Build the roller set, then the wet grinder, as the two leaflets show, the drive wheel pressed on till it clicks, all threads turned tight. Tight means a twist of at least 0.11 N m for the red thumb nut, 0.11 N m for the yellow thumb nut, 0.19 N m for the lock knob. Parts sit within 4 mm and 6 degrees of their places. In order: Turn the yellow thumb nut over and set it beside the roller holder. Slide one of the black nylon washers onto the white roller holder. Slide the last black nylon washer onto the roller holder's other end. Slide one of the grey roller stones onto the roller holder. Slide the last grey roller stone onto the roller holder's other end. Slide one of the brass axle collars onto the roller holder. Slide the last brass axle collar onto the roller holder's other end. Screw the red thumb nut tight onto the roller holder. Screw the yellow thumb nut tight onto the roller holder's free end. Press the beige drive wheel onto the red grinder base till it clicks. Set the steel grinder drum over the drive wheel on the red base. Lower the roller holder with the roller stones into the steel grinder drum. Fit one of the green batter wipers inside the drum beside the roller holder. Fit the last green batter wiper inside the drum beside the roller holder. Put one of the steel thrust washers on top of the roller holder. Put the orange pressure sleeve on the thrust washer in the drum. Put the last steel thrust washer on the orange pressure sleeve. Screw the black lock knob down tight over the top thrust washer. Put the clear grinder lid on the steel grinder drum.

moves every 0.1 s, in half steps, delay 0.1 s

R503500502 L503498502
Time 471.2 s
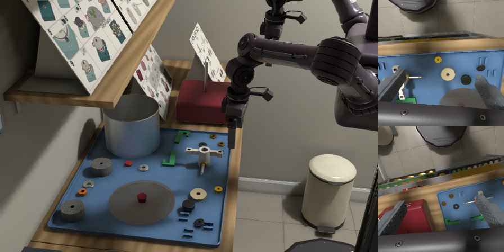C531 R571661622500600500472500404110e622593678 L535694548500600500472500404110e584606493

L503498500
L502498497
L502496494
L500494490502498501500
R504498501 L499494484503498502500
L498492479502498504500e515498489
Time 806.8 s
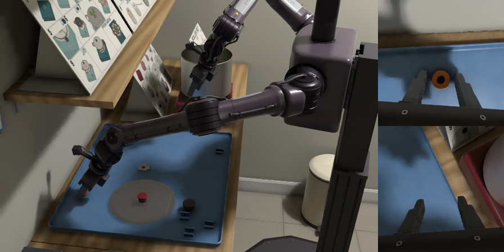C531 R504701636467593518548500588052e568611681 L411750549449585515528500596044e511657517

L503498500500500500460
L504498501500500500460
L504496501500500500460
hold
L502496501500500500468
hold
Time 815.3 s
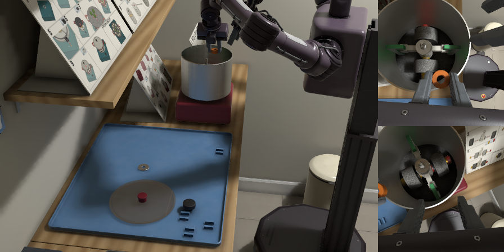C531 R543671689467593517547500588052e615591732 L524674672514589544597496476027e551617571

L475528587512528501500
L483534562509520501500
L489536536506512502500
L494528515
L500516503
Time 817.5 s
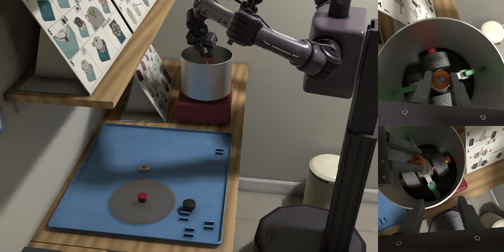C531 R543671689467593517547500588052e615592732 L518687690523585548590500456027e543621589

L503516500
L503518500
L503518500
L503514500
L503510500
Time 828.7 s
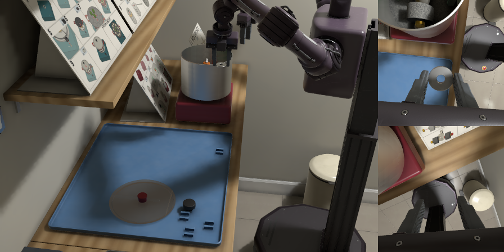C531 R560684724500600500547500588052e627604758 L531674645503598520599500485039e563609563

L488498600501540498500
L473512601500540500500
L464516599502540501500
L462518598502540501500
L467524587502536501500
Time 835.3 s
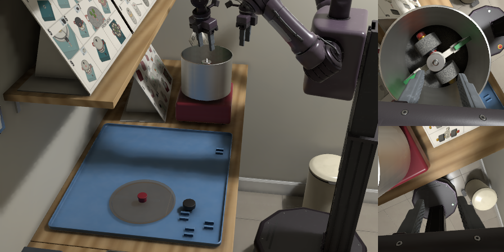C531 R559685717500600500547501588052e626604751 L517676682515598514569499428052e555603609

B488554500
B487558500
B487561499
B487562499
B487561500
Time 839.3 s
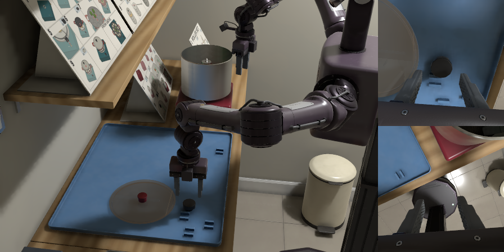C531 R550684647500600500548500588052e617604682 L500737531501600500599499489059e542639477

hold
hold
hold
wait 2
L502498504
hold
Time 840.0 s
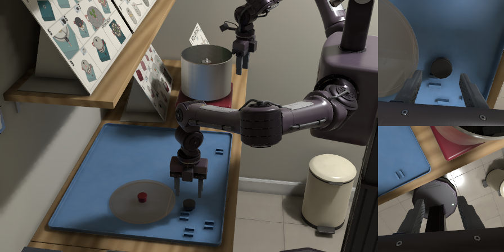C531 R550684647500600500548500588052e617604682 L500737531500600500599500489059e542639477

hold
hold
L503506500
L504514498500502500500e495512504
L504528498500504500500e492524504
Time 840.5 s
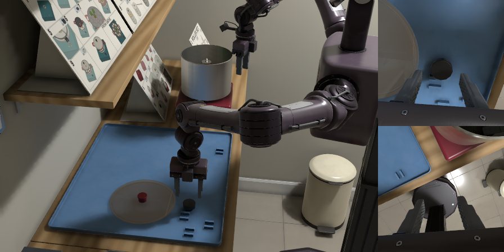C531 R550684647500600500548500588052e617604682 L500738531500600500599500489059e542639478

L504538498500504500500e491522506
L504538498e491524506
L503530500500502500500e493526503
L503518500
L503508500502500501460
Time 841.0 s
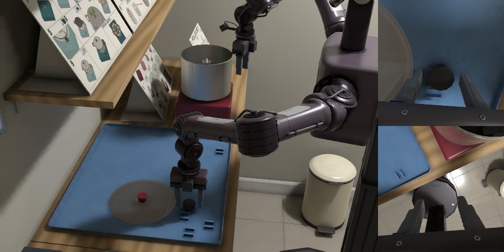C531 R550684647500600500548500588052e617604682 L500748531501600500599499486059e541646478

L502502501502500501460
L503500500500500500460
L502498501499500502460
L502498501499500502460
hold
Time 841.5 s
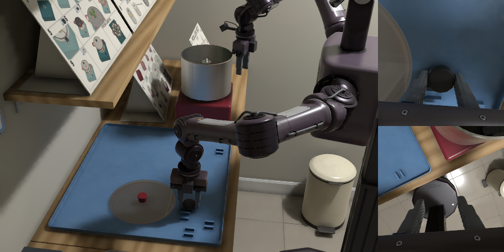C531 R550684647500600500548500588052e617604682 L500749531500600500599500486040e541647478

hold
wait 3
L504490501
L504478501
L510460507
L517444514
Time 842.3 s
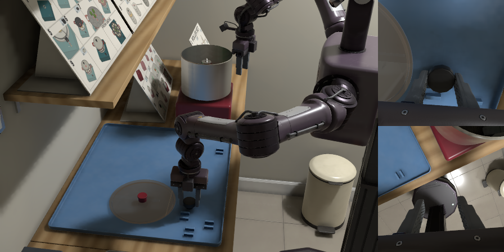C531 R550684647500600500548500588052e617604682 L501746531500600500599500486040e541646477

L530442524
L542446535
L551452542
L558456546
L558458549e491466520
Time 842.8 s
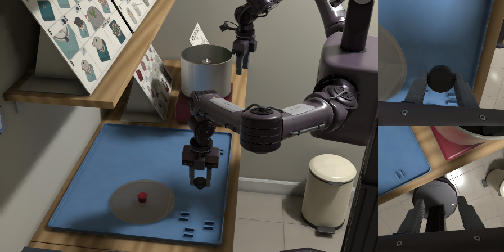C531 R550684647500600500548500588052e617604682 L511731540500600500599500486040e542642476

L558460549e489456529
L558460549e490450535
L557460548e490458535
L551464542e491470530
L544470534e495470528
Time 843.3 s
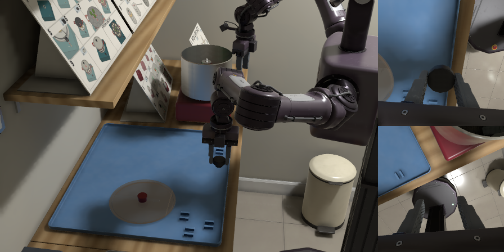C531 R550684647500600500548500588052e617604682 L524721552500600500599500486040e540631483

L530478524e499470522
L517486514e500478517
L510494507e498490506
Le498498503
hold
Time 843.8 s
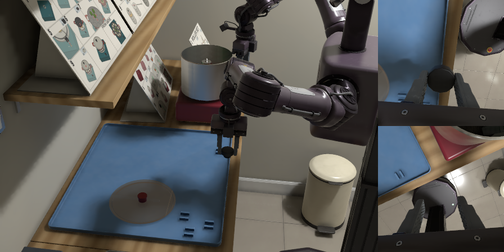C531 R550684647500600500548500588052e617604682 L531716558500600500599500486040e540625488

hold
hold
B501494500
B503484500
B506473500
B508464500
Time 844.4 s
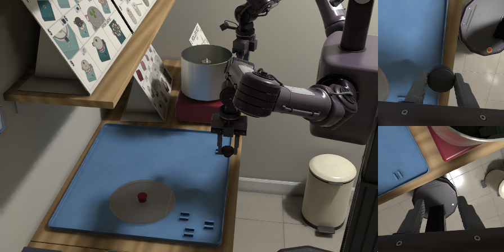C531 R550684650500600501547499588052e617604685 L532717561500600501599500486040e540625491

B510455500
B512448500
L503498500 B513443500
B513440500
B513439501
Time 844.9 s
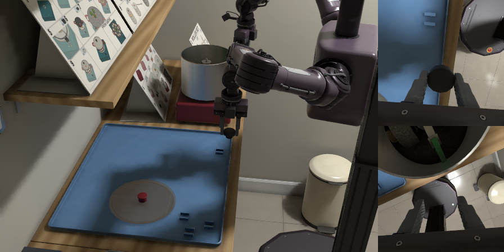C531 R553684677500600500548500588052e621604711 L535716587500600500599500486040e543625518

B513440500
B512443500
B511448500
B510454500
B509462500
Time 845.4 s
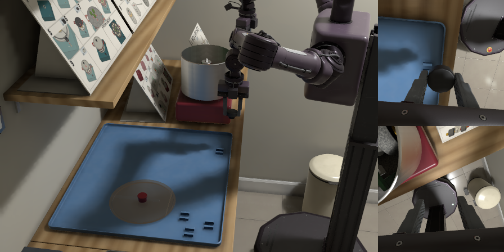C531 R559685713500600500547500588052e625604744 L540716623500600499599500486040e548625550

B506472500
B504482500
hold
hold
hold
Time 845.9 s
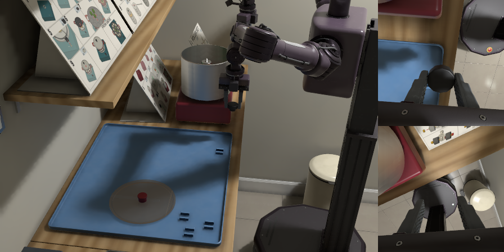C531 R560684724500600500548500588052e627604757 L542716634500600499599500486040e550625564

hold
hold
hold
hold
hold
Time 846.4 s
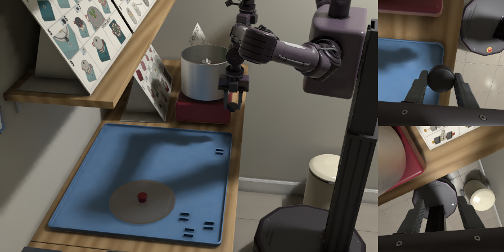C531 R560684723500600500548500588052e627604757 L541716634500600500599500486040e550625563

hold
L501492498500494500500
L503484500500484500500
L503472500500470500500e507486500
L503460500500456500500e516470502
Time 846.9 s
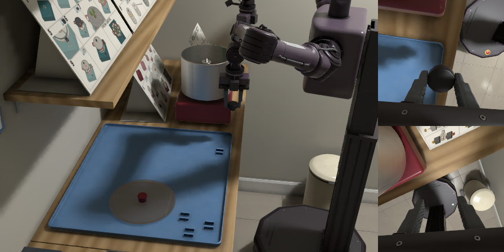C531 R560684723500600500547500588052e627604757 L541715633500600500600500492040e550625563

L503448500500444500500e519466501
L503442500499436502500e523462502
L502440501499434502500e528454505
L502440501500434500500e529458504
L499440504500434500500e521468505
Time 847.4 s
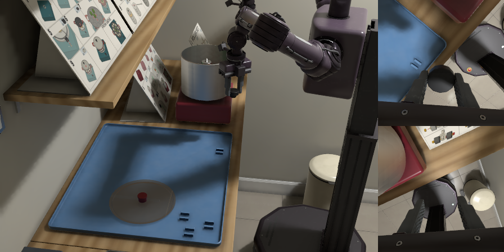C531 R560684723500600500547500588052e627604757 L541701634500600500590500544040e557615563

L497442510500434500500e521464515
L494444523500434500500e516462526
L488444533500434500500e507466539
L485446546500434500500e507460552
L480448552500434500500e506462561
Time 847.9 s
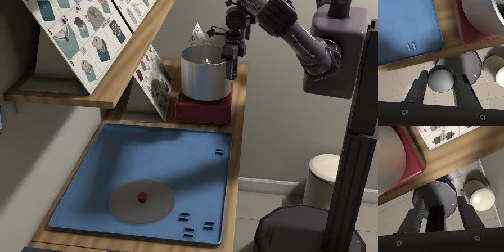C531 R560684723500600500547500588052e627604757 L539685638500600500546500589040e562605567

L479452557500434500500e508466565
L479458557500434500500e507470566
L479468554500434500500e501480564
L479480554500434500500e499484563
L479492554500432503500e492494563
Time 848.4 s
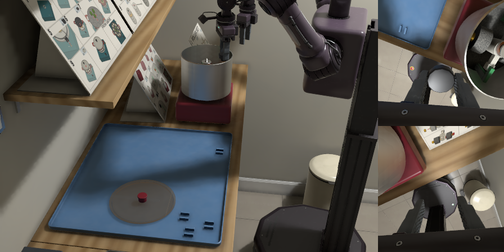C531 R560684723500600500547500588052e627604757 L532673655501600499478501597040e564596584

L478500555500434503500e483504562
L481506555500434500500e489504563
L481506555500434500500e491506565
L479506554502434501500e488514562
L479506554502434501500e494514564
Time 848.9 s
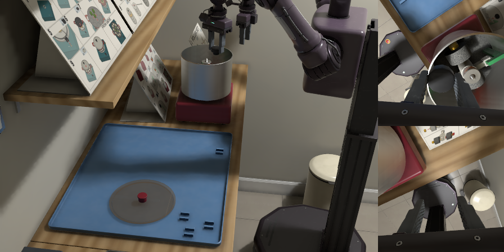C531 R560684723500600500547500588052e627604757 L525673671501600499424501565040e562596601

L480506552500434500500e494516567
L480506552500434500500e497518566
L481514548502440501500e499520560
L484520540500448503500
L489528526500462500500
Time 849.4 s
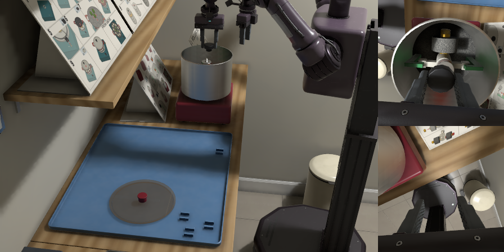C531 R560685723500600500547500588052e627604757 L519677686501600500400501510040e561600618

L494530515500478500500
L498524506502490501500
L501514498
L503506495
L503502495500500500500
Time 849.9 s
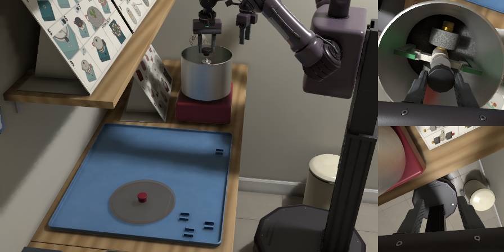C531 R560684723500600500547500588052e627604757 L518683689500600500400500494040e557605623

hold
hold
hold
hold
L502498494
hold
